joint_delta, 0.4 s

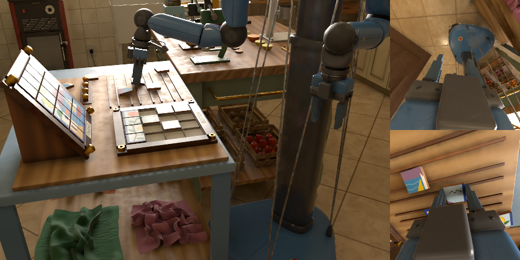R joints 57 -7 111 5 -92 -21, 290 -501 915, 17 -12 -98, -57 -82 0, 50. L joints 4 -41 139 0 -99 -4, 190 223 949, 0 0 -100, 0 -100 0, 56. Torso joints 796. Base. Camera 1085 626 1399, -62 -63 -46, -71 70 -1

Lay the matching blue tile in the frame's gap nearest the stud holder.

R482502549496447519496 L501500500500500499500 B500500500
